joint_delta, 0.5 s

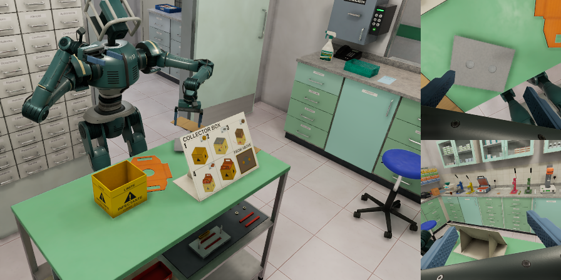R joints 65 55 -3 140 -111 85 33, 393 -217 520, 91 40 -10, 41 -91 10, 110. L joints 82 42 -82 103 -94 87 20, 465 144 140, 4 -12 -99, -65 -75 7, 110. Torso joints 463. Base. Camera 1622 -922 1001, -58 63 -52, 70 71 7

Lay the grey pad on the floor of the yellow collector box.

L515495485495474526494500
